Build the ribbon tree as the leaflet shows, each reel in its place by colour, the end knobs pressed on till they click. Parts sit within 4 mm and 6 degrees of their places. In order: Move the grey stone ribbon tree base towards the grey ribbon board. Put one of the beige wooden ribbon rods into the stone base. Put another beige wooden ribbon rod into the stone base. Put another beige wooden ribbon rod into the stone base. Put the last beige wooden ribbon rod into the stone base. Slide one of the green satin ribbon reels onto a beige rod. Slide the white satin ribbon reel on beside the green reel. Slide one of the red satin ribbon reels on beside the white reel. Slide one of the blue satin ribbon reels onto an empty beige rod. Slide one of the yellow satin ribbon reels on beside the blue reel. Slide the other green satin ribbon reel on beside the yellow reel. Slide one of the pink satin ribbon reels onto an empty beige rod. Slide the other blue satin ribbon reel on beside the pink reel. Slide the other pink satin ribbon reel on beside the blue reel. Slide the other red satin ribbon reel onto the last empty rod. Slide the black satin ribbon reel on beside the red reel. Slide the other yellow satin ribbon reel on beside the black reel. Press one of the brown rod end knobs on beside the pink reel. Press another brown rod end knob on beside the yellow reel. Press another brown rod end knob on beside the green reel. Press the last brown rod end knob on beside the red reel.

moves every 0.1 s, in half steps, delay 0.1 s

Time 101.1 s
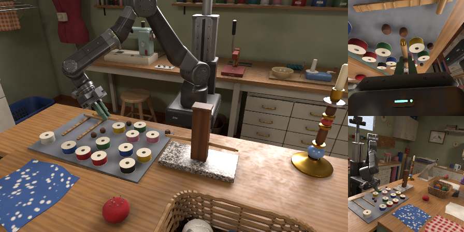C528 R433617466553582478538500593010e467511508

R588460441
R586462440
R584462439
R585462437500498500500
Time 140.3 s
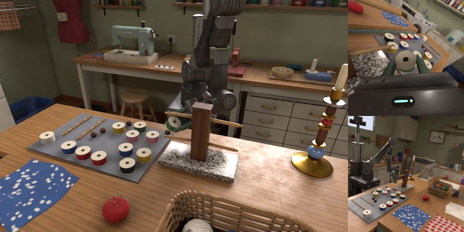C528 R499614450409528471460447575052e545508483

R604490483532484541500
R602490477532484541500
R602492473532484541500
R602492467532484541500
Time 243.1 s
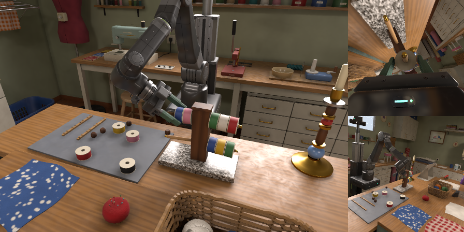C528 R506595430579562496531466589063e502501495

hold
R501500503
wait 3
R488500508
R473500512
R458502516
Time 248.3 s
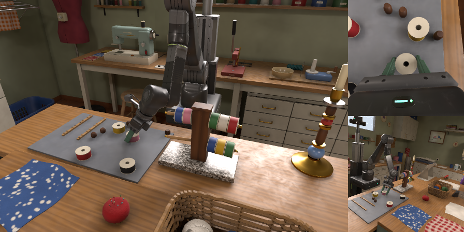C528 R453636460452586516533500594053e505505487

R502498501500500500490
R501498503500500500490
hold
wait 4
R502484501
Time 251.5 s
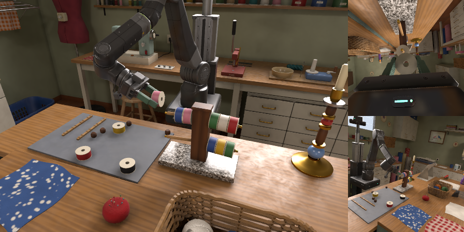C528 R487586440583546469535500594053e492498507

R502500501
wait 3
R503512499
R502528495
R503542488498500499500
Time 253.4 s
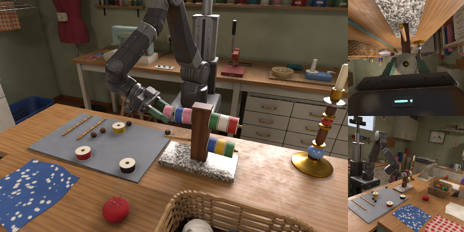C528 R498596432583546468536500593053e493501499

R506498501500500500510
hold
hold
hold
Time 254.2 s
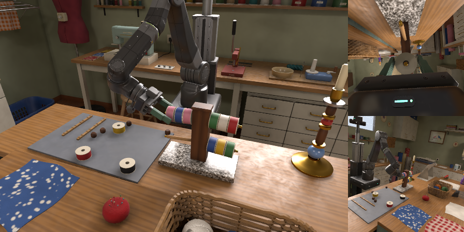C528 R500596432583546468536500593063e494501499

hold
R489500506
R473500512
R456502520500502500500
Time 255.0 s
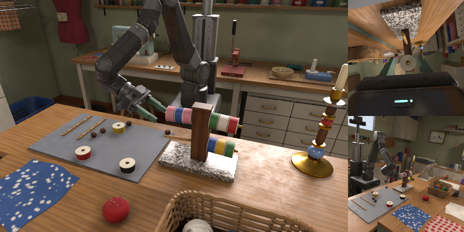C528 R486597436582546465543492590063e488502501

R460506511541534486500
R465506509542534484500
R465508509542534484500
R465508509542534484500
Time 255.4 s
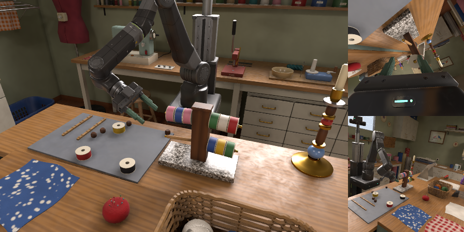C528 R477599439577549460561461569063e485503503

R464508506542534484500
R465508504540532483500
R464510502540534483500
R465512500540534483500
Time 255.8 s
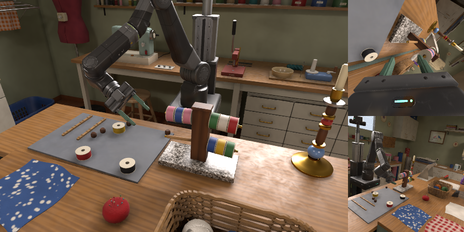C528 R469601440574552457567435536063e481504504

R465512500539534482500
R464512497539536482500
R464512497539536480500
R465510495539536480500
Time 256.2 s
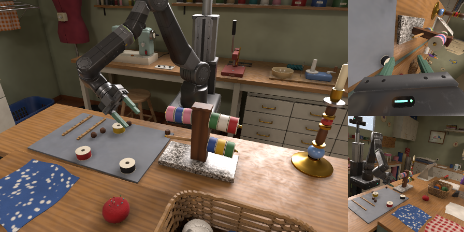C528 R462604439570555454563422502063e478506504

R465512495537536481500
R466514493537536481500
R464514493538536480500
R464512493538538480500
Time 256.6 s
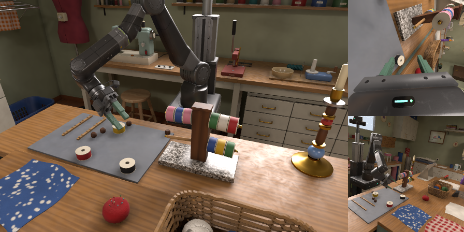C528 R453607438565559452544419460063e474508503

R466514493535538481500
R466514492535538481500
R465514491536538479500
R465514491534540478500
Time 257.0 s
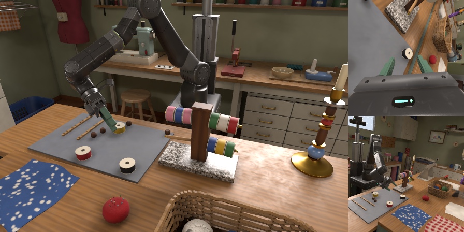C528 R446610436561562451520428434063e471512501

R466514492533540480500
R466514492533540480500
R465516491531540479500
R465516491531540479500
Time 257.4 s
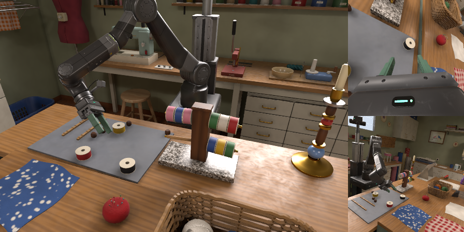C528 R437614433557565449482450415063e467515500

R466516492531540479500
R467514490531542479500
R465516489529542478500
R465516489527540479500
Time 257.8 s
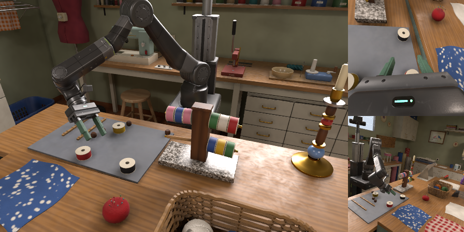C528 R429617431552568449450475417063e464519498

R465516491524538480500
R466516492520532485500
R468516492516526489500
R475514493509516495500
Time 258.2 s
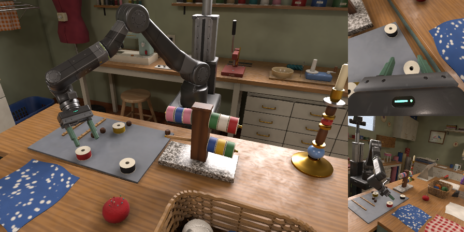C528 R422621429548570447430495429063e460524496

R483510495
R493504497500502500500
hold
R501498503
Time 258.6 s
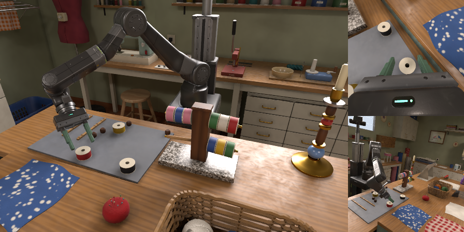C528 R417624428547571447425500434063e458527495

hold
hold
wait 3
R503498499
hold
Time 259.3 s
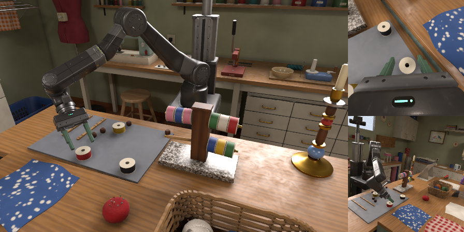C528 R417624428546571447425500434063e457527495

hold
hold
R502510501
R500526500
R500540500
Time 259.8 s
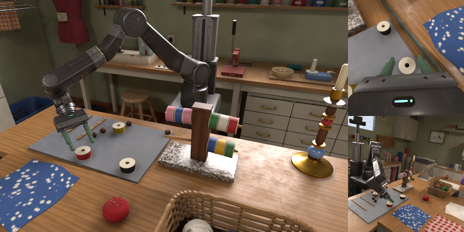C528 R417625428546571447425500434063e457527495

R500544500
R502536501
R502522501
hold
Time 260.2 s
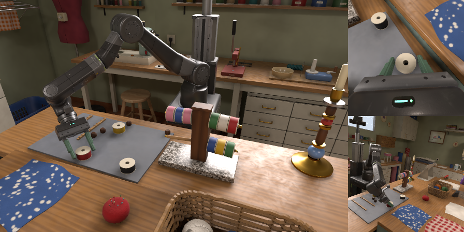C528 R417634427547571447425500434063e454532493

hold
R502498501500500500460
R502500501500500500460
R502500501500500500460
hold
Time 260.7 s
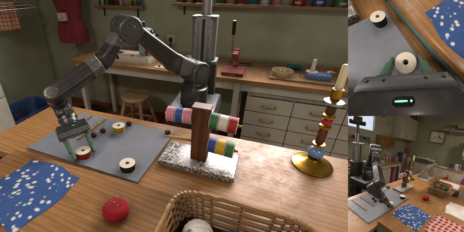C528 R417635427547571447425500434063e454533493

R504498502500500500490
R504498502500500500490
R502498501500500500490
hold
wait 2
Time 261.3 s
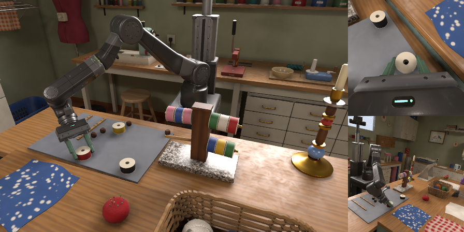C528 R417635427547571447425500434052e454533493

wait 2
R502484501
R504470502
R511462505
R520466509500502496500
R538470513501508487500
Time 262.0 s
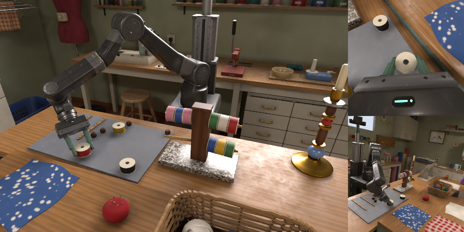C528 R418630428547571447425500434052e456530494

R554474515503514477500
R567472517505522465500
R570472516504528456500
R570472516505532454500
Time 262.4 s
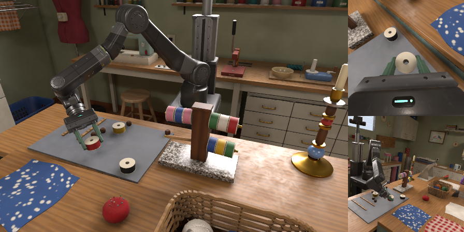C528 R426625430551566444420511441052e459523497

R570474514506530452500
R573476513507530450500
R571476512507528450500
R569476513509528449500
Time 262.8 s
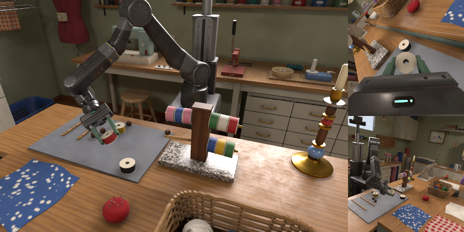C528 R443619433557547432419546464052e462518501

R567478512509526449500
R568480510509524449500
R568482510511524450500
R568482510511524450500
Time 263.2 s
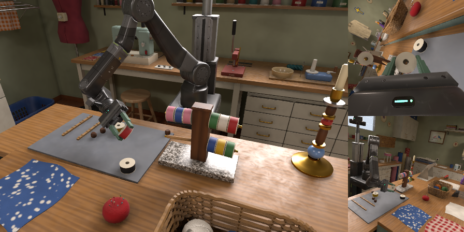C528 R455615435557533425433572481052e465515504

R568482510512522448500
R565484511514522449500
R564484513514520449500
R562484514513520451500
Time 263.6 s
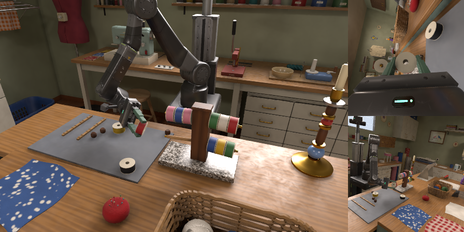C528 R471611437552517416468595500052e468512505

R558486517513518456500
R552486521512516464500
R545488522510512472500
R533490519505506483500
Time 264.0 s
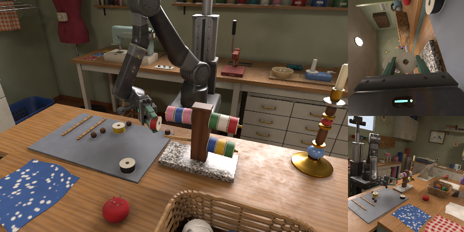C528 R483608440544510411501599511052e471510505

R522494514503500493500
R512496508
R505498502500500500500
R504498502
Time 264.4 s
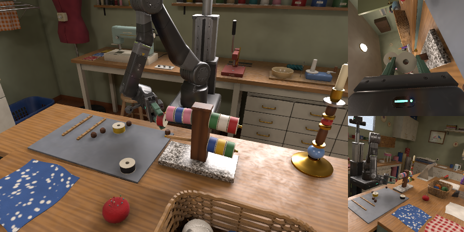C528 R488607443542509410510598515052e473508506

hold
hold
hold
R500508491
R497520481500498500500
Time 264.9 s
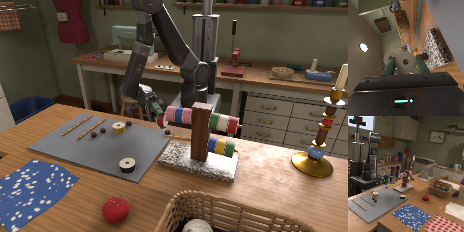C528 R488607443542509410510598515052e473508506

R495532467500496500500
R492538459500496500500
R494538460
R499532467
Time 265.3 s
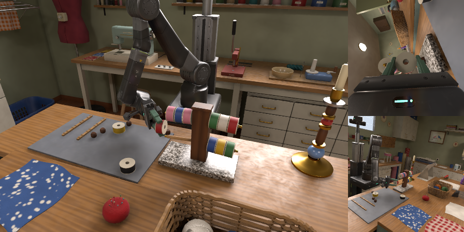C528 R487613437544509411510598515052e469514499

R509516480500500500500
R516504489
R521498496
R521498496
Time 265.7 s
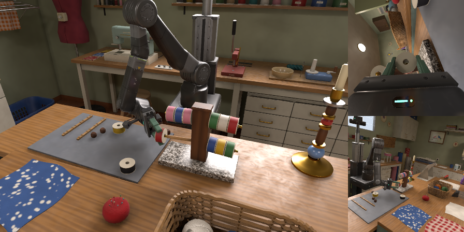C528 R488618432544509411510598515052e468518494

R520498494
R522498495
R534496493
R544496489500502500500
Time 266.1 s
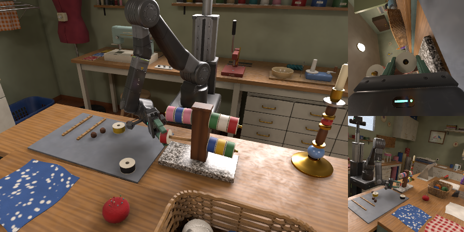C528 R492618430544509411510598515052e470518492

R557496486500504500500
R559496485
R557496484500502500500
R552496486500504500500
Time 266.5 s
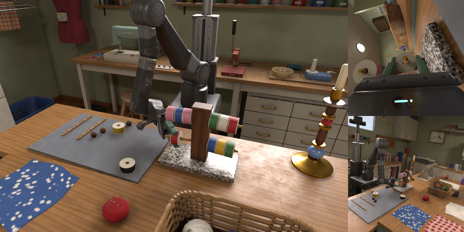C528 R503617427543509410510598515052e476517487

R539496491
R522496495
R510498498
R506498501499500502510
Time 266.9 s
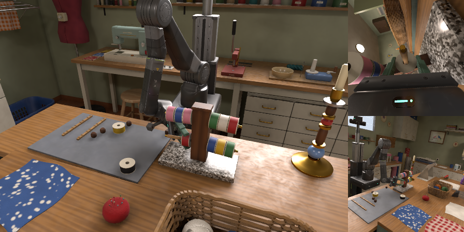C528 R511617424541509409510598515052e482517483

hold
R502498501500500500500
hold
hold
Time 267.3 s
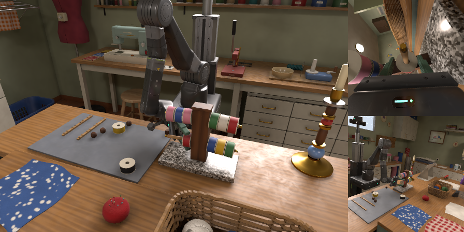C528 R512616424541509409510598515062e482517483

hold
hold
hold
R499500502
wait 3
R488500508
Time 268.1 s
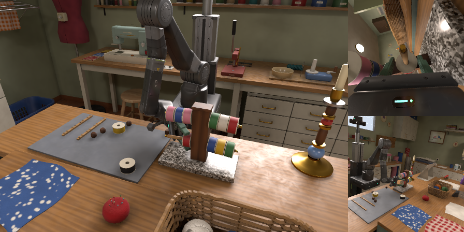C528 R512617424541509409510598515062e482517483

R472500514
R457500518
R445500519498502504500
R439502514497498521500
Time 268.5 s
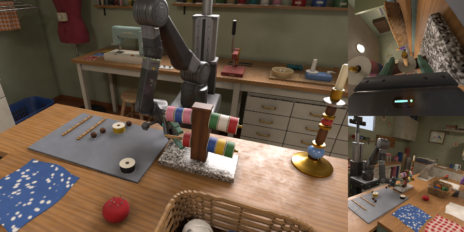C528 R505617427541509409510598515062e478517486

R438502505495490537500
R444500497494486548500
R450498493494484552500
R456494491496482553500
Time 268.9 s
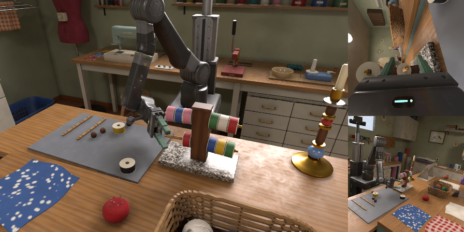C528 R492617427544518412481598510062e474515493

R457494488498482554500
R459492484498484554500
R460494482498484554500
R461496480500484555500
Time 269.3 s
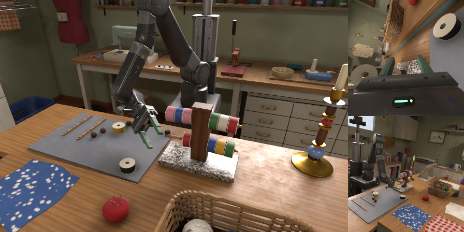C528 R482616424545534417444583503062e479509497

R462496477501484553500
R465498476501484553500
R463502475502486554500
R461504474502486554500
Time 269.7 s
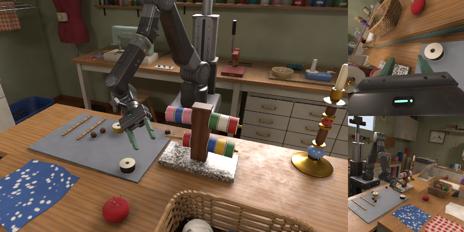C528 R474616420539549422419558496062e484505499

R461506474502486554500
R466510474503486552500
R468512475504488550500
R472516479504490541500
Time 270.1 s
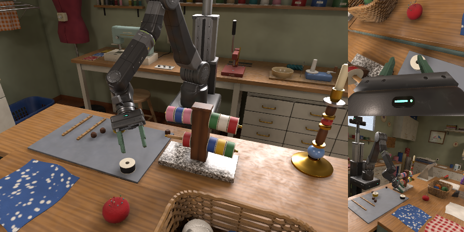C528 R465618413523565427403519485062e489504497

R477518483504494530500
R485520489503496517500
R494516495503498508500
R498510499
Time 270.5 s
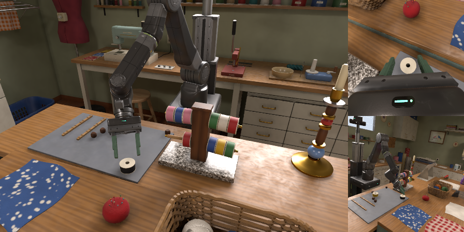C528 R460623410514570430402501481062e490505494

R501504503
hold
hold
hold
R499512502
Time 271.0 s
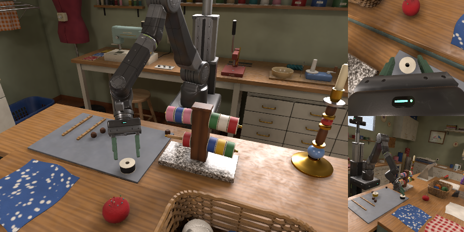C528 R460624410514571430402500481062e490506493

R497528501
R497542501
R501546503
R501538503
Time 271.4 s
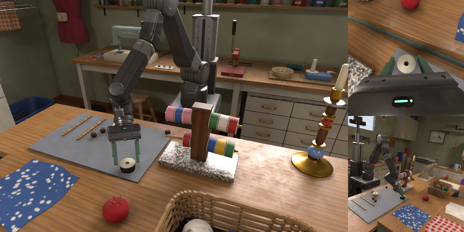C528 R459629410514571430402500481062e487509490

R501522503
R501510503
hold
hold
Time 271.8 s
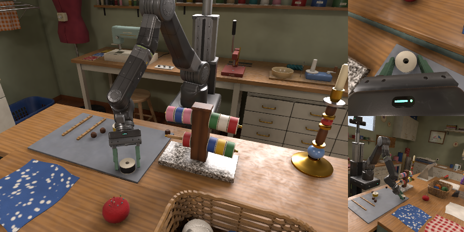C528 R460635410514570430402500481062e484513487

R502498501500500500460
R502498501500500500460
R502500501500500500460
hold
R502498501500500500460
R502498501500500500490
